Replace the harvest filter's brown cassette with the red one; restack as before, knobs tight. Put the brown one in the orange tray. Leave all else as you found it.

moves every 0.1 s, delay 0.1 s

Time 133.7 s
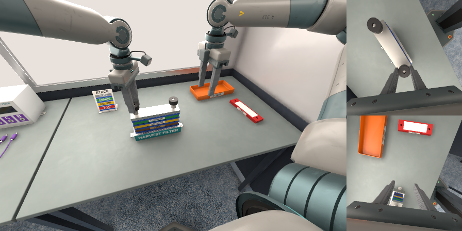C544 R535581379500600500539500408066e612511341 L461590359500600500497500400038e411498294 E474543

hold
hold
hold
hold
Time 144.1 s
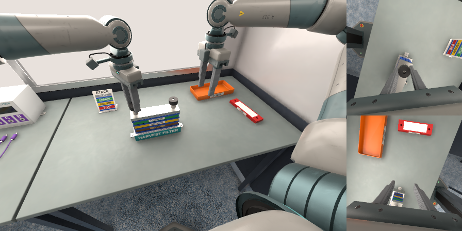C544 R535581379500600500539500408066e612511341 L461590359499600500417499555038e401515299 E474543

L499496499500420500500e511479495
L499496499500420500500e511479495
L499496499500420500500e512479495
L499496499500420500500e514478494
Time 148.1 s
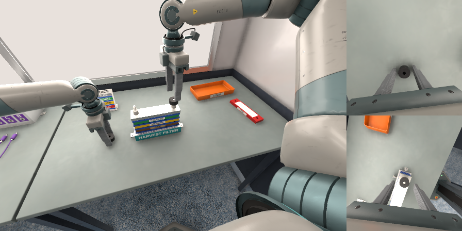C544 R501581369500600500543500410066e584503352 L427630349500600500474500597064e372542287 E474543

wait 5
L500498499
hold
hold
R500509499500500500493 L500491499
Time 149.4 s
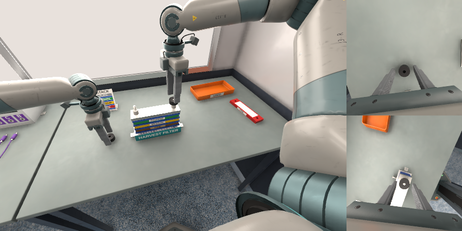C544 R501587369500600500543500410053e583506353 L427623349500600500474500597064e372537286 E474543

R500510498501496500476 L501426499500500500509e505460493
R500503498501476500500 L500420499e506459492
R500502499501452500500 L500421499500500500503e507462492
R500502499500434500500 L500435499e507469493
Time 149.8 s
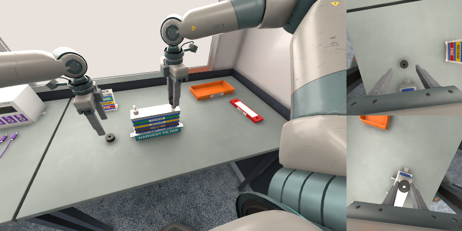C544 R501591369500600500548500412038e583507354 L427604350500600500474500597081e373527284 E474543

R500501499500426500500 L500451498e507477496
R500501499500424500500 L500471498
R499501499500423500500e501517507
R499501499500423500500
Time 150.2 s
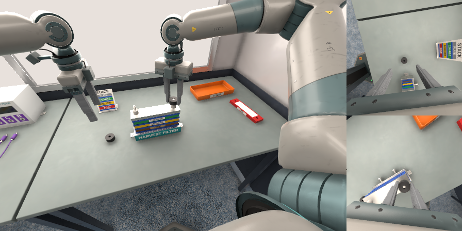C544 R501590369500600500595500470038e584512356 L427586350500600500474500597084e375518282 E474543

R499501499500423500500
R499501499500423500500e500515506
R499501499500424500500
R499501499500424500500
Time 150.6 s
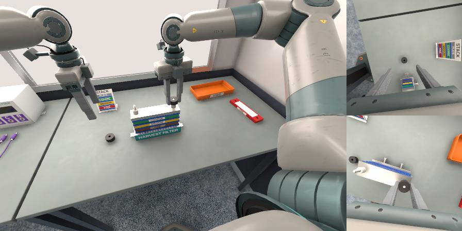C544 R501590369500600500579500561038e585518358 L427584349500600500474500597084e375517282 E474543

R499501499500424500500e499515506
R499501499500423500500
R499501499500423500500e498512505
R499501499500423500500
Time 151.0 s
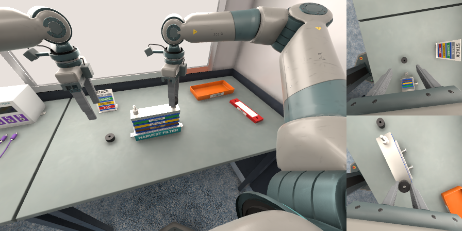C544 R501590369500600500507500600038e585522360 L427585349500600500474500597084e375517282 E474543

R499501499500423500500
R499501499500424500500e497511504
R499501499500424500500
R499501499500424500500
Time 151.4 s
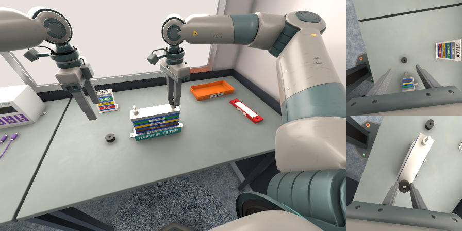C544 R501591370500600500437500578038e586525361 L427585349500600500474500597084e375517282 E474543

R499501499500423500500
R499501499500423500500e496511504
R499501499500423500500
R499501499500424500500
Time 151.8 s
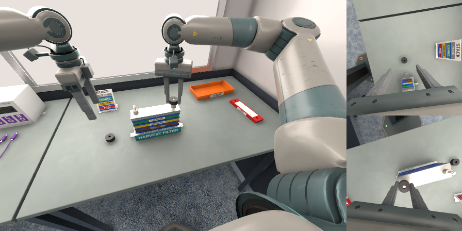C544 R501590370500600500400500505038e585529362 L427585349500600500474500597084e375517282 E474543

R499501499500424500500e497512504
R500501499500426500500
R500501499500445500500
R500501499500467500500
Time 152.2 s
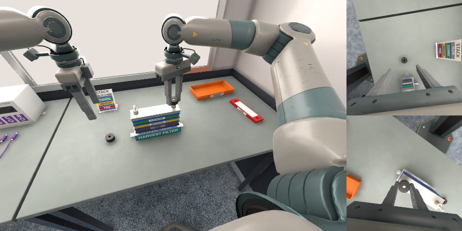C544 R501590370500600500430500428038e585532363 L427585349500600500474500597084e375517282 E474543

L500499499
hold
hold
hold
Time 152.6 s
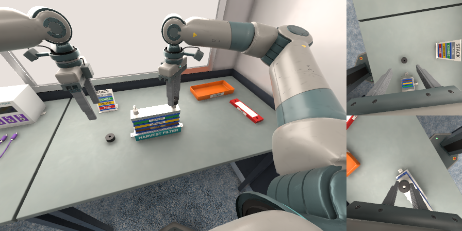C544 R501590370500600500453500412038e585533363 L427585349500600500474500597084e375517282 E474543

R500499499500500500500
hold
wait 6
R500500499500524500515e498493499
R500501499500547500500
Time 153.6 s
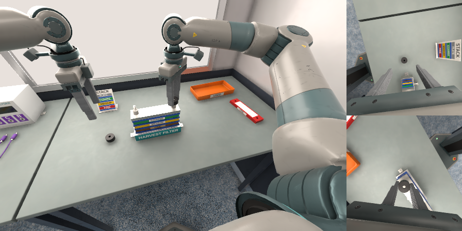C544 R501590369500600500449500414047e585533363 L427585349500600500474500597084e375517281 E474543

R500501499500566500500e499487497
R500500498500572500500
R499499498500574500500
R499498498500575500500e498490498
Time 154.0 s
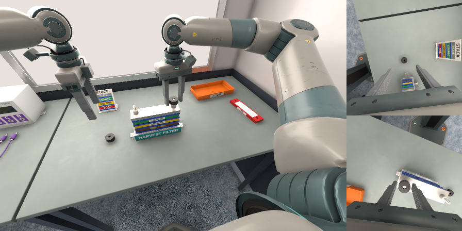C544 R501591369500600500407500463053e585529362 L427585349500600500474500597084e375517281 E474543

R499499499500575500500
R500499499500575500500
R500499499500575500500e498488497
R500499498500575500500
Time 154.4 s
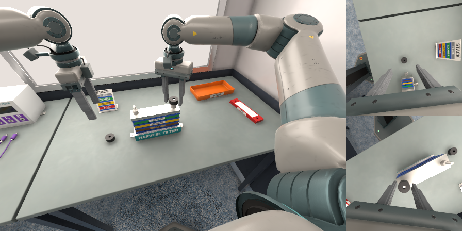C544 R501591369500600500411500545053e585526361 L427585349500600500474500597084e375517281 E474543

R500499498500575500500
R500499498500575500500
R499499499500575500500e497489497
R499499499500575500500
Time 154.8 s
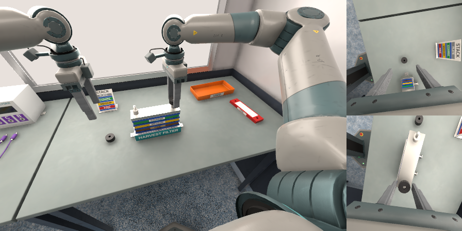C544 R501591369500600500474500597053e586523360 L427585349500600500474500597084e375517281 E474543

R500499499500575500500
R500499499500576500500e497487496
R500499499500576500500
R500499499501575500500
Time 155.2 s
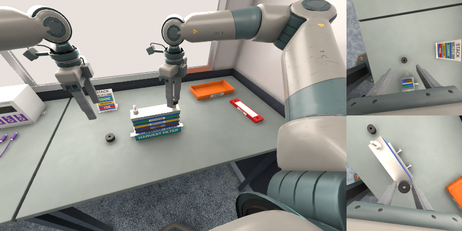C544 R501591369500600500555501583053e585519358 L427584349500600500474500597084e375517281 E474543

R500499499500575500500e495486496
R500499499500575500500
R500499499500576500500
R500499499500576499500e493484495
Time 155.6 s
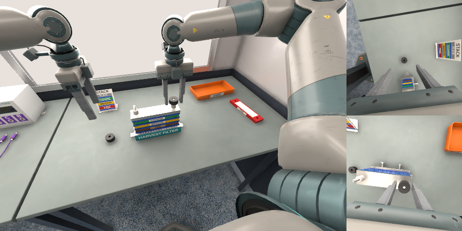C544 R501591369499600500599501514053e585514357 L427584349500600500474500597084e375517281 E474543

R500499498500577499500
R499498498500578500500
R500498498500575500500
R500499499500557500500e494487496
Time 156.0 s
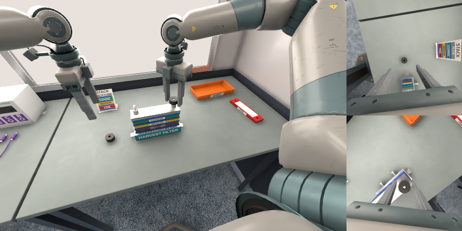C544 R501591369500600500567500426053e584507354 L427584349500600500474500597084e375517281 E474543

R500499499500530500476
R499499499500491500500
R500499499500457500500
R500499499501436500500
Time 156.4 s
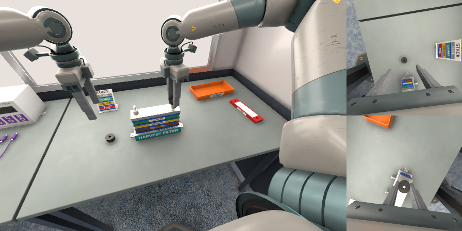C544 R501591369500600500554500416036e583506354 L427585349500600500474500597084e375517282 E474543

R500499499501427500500e501517507
R500499499501425500491
R499499499500424500500
R499499499500424500500e501515507
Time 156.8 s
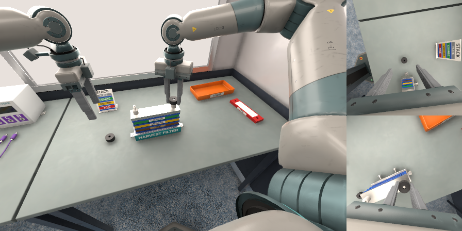C544 R501591369500600500600500491036e584512356 L427584349500600500474500597084e375517281 E474543

R499499499500424500500
R499499499500424500500
R499499499500424501500e501516506
R499499499500424501500
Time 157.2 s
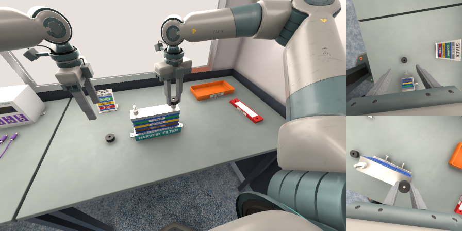C544 R501591369500600500572500569036e585517358 L427585349500600500474500597084e375517281 E474543

R499498499500424501500e500514505
R499498499500424500500
R499498499500424500500e499513505
R499498499500424500500
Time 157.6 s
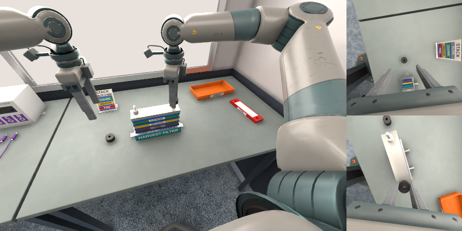C544 R501591369500600500506500600036e585520359 L427585349500600500474500597084e375517281 E474543

R499498499500424500500e499511504
R499498499499424500500
R499498499499425500500
R499498499499425500500e497511504
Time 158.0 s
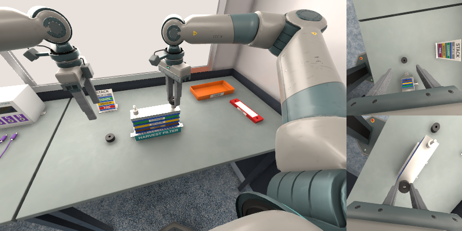C544 R501591369500600500429500570036e585524360 L427585349500600500474500597084e375517281 E474543

R499498499499424500500
R499498499500424500500
R499498499500424500500e497511504
R500498499500424500500
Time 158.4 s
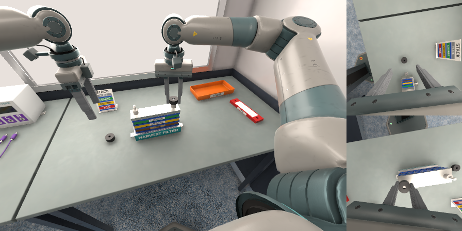C544 R501590369500600500401500483036e585529361 L427584349500600500474500597084e375517281 E474543

R500498499500424499500e497507503
R500498499500427499500
R500498499500446499500
R500498499500469499500
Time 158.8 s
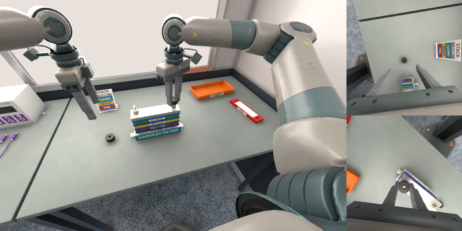C544 R501591369500600500438500422036e585531362 L427585349500600500474500597084e375517281 E474543

hold
hold
hold
hold
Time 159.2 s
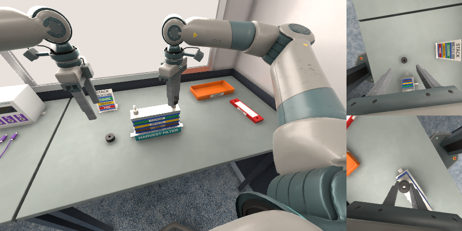C544 R501591369500600500453500412036e585532362 L427585349500600500474500597084e375517281 E474543

R500499499500500500500
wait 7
R500499499500524499517e498492499
R500498499500547499500
R499498498500566500500e498486497
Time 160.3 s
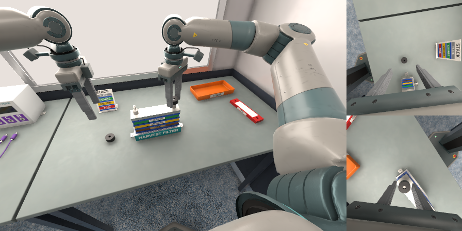C544 R501591369500600500436500423053e585530362 L427585349500600500474500597084e375517281 E474543

R499498498500572500500
R499498498500574500500
R500499499500575500500e497490498
R500499499500575500500
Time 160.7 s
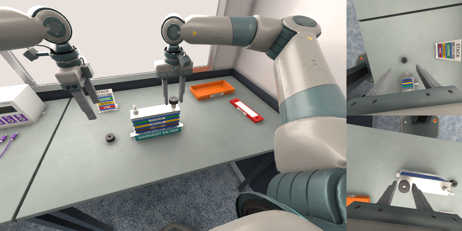C544 R501590369500600500401500483053e585527361 L427584349500600500474500597084e375517281 E474543

R500499499500575500500e499488497
R500499498500575500500
R499499499501575500500
R499499498500575500500e498489497
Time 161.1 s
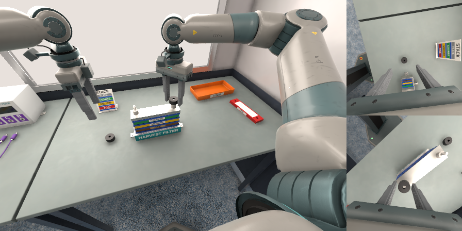C544 R501591369500600500429500571053e585523360 L427585349500600500474500597084e375517281 E474543

R499499499500575500500
R500499499500575500500
R500499499500575500500e498487496
R500499499501576500500
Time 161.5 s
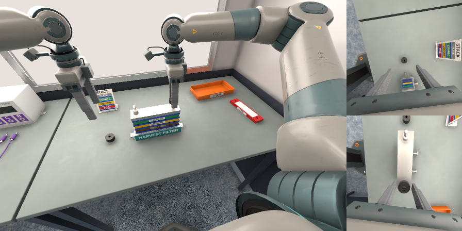C544 R501591369500600499506501600053e585519359 L427585349500600500474500597084e375517281 E474543

R500499499501576500500
R500499498500575500500e495487496
R500499498500575500500
R500499499500575500500
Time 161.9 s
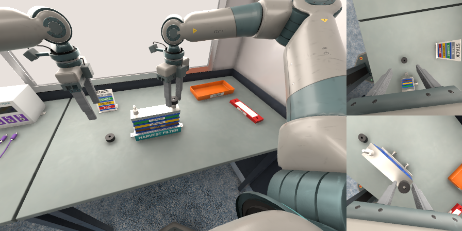C544 R501591369500600500572500570053e585516357 L427585349500600500474500597084e375517281 E474543

R500499499500577500500e494484495
R500499499500578500500
R500498499500578500500
R500499498500579500500e492482493
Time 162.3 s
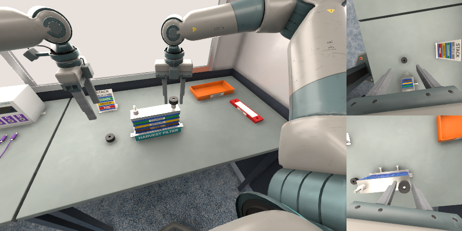C544 R501591369500600500598500480053e584509355 L427585349500600500474500597084e375517281 E474543

R500499499500579499500
R499499499500574499500
R499498499500554500500
R500498499501526500476
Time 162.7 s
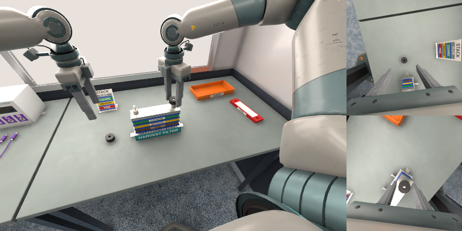C544 R501591370500600500553500415053e582503352 L427585349500600500474500597084e375517281 E474543

R500499498500487500500
R500499498500454500500e501511506
R499499499500433500500
R499499499500424500500
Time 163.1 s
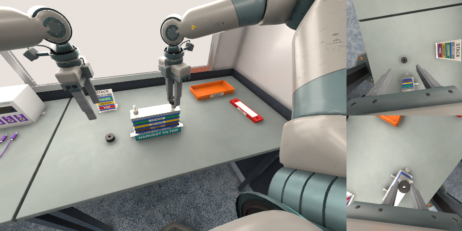C544 R501591369500600500569500428038e582504353 L427584349500600500474500597084e375517281 E474543

R499499499500423500500e503519509
R499499499500423500500
R499499499500423500500
R499499499500424500500e502516507
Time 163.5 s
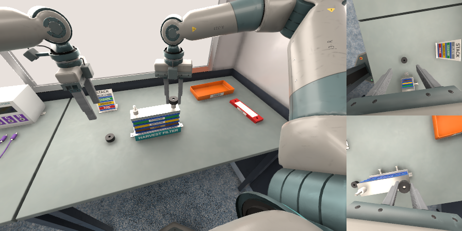C544 R501591369500600500600500506038e584510355 L427585349500600500474500597084e375517281 E474543

R499499499500424500500
R499498499500424500500
R499498499500424500500e500515506
R499498499500424500500
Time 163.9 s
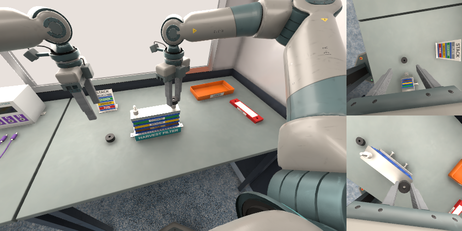C544 R501591369500600500561500579038e585515357 L427585349500600500474500597084e375517281 E474543

R499498499500424500500e499513505
R499498499500424500500
R499498499500424500500
R499498499500425500500e498512505
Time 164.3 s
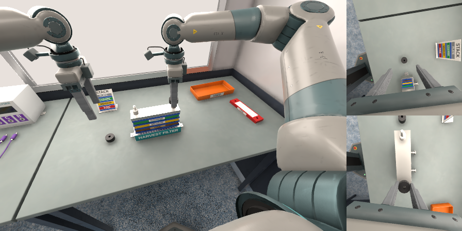C544 R501590369500600500481500598038e585520359 L427585349500600500474500597084e375517281 E474543

R499498499500425500500
R499498499500424500500
R499498499500424500500e497511504
R499498499500424500500
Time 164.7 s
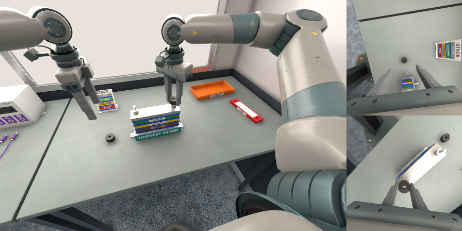C544 R501591369500600500414500551038e586524360 L427585349500600500474500597084e375517281 E474543

R499498499500424500500
R499498499500424500500e497511504
R499498499500424500500
R499498499500424500500
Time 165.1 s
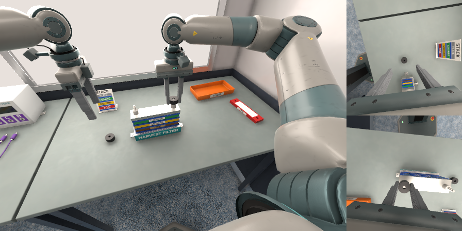C544 R501590369500600500409500459038e585528361 L427584349500600500474500597084e375517281 E474543

R500498499500430500500e497509503
R500498499500450500500
hold
hold
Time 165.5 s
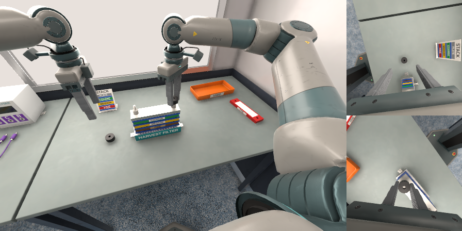C544 R501590369500600500450500413038e585530362 L427584349500600500474500597084e375517281 E474543

hold
hold
R499498499500504500515
R499498499500523500500
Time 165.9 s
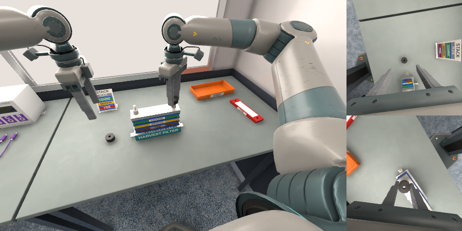C544 R501590369500600500452500412038e585530362 L427584349500600500474500597084e375517281 E474543

R500498499500546500500
R500499498500563499500e498492499
R500499498500571499500
R500499498500574500500e498487497
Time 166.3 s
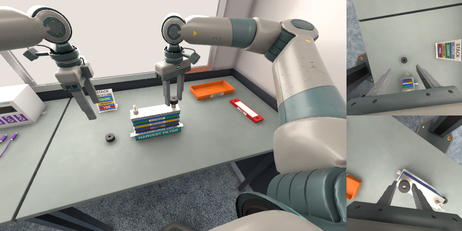C544 R501590369500600500416500445053e585529362 L427584349500600500474500597084e375517281 E474543

R500499498500575500500
R500499499500575500500
R500499499500575500500e498491498
R499499499500575500500
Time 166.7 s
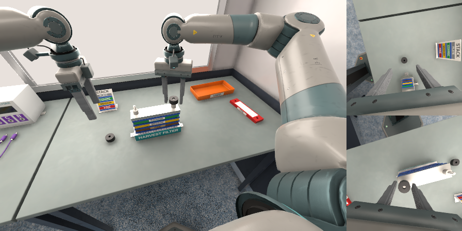C544 R501590369500600499406500535053e585525360 L427585349500600500474500597084e375517281 E474543

R499499499501575500500e498488497
R500499498500575500500
R500499498500575500500
R500499498500576500500e498487496
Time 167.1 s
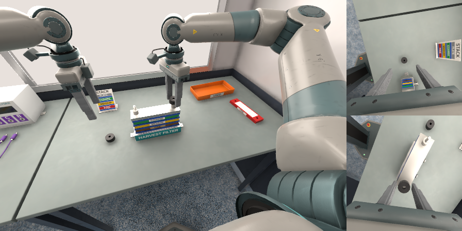C544 R501590369500600500455500589053e585522360 L427585349500600500474500597084e375517281 E474543

R500499499500576500500
R499498499501575500500
R500499499500575500500e496487496
R500499499500575500500
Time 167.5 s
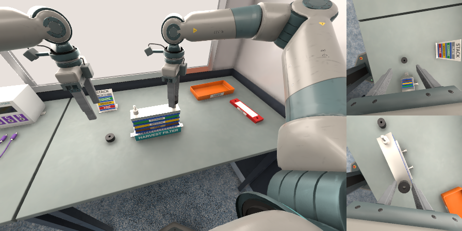C544 R501590369500600500537500593053e585518358 L427585349500600500474500597084e375517281 E474543

R500499499500575500500
R499499499500576500500e495485495
R500499499501577500500
R500499499500578500500
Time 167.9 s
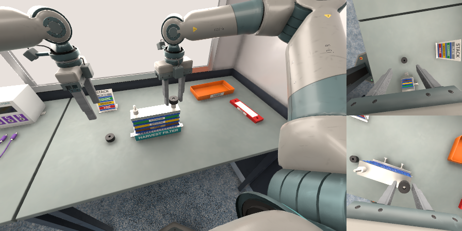C544 R501590369500600500594501534053e585513356 L427585349500600500474500597084e375517281 E474543

R500499498500578500500e493483494
R500499498500578500500
R500498499500579499500
R500498499500574499500
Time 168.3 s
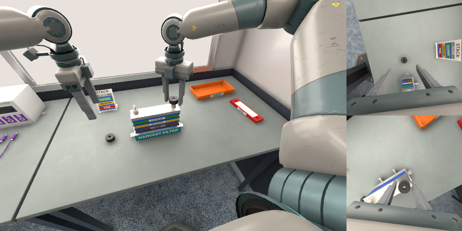C544 R501590369499600500586500449053e584508354 L427584349500600500474500597084e375517281 E474543

R499499499500554500500
R500499499500526500476
R500499498500487500500e498502502
R500499499500454500500
